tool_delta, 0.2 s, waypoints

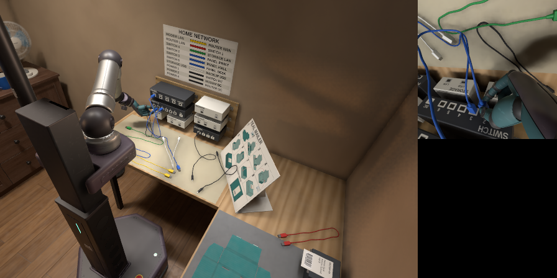R -281 862 1277, 96 0 28, 0 100 1, 0, tips 15 38 123, 17 59 125, 7 45 63, -10 43 56, -22 41 51. Base. Camera 997, 6 64 76, 100 -9 0

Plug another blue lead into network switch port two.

R499498499501500507500t505522490i503475488m500500500r500500500l500500500 B500500500
